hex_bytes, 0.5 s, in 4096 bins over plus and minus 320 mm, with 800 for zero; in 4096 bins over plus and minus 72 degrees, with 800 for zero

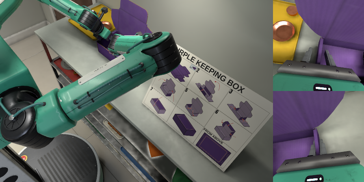R 14 774 824, 44 80 42, 69 0 -73, 9. L -137 761 973, 41 82 40, 69 0 -72, 44. Base. Camera 802, 0 78 62, 100 0 0

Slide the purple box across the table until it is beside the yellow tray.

800800800800800800EDE8E482C54E78E5FFA52987800800800
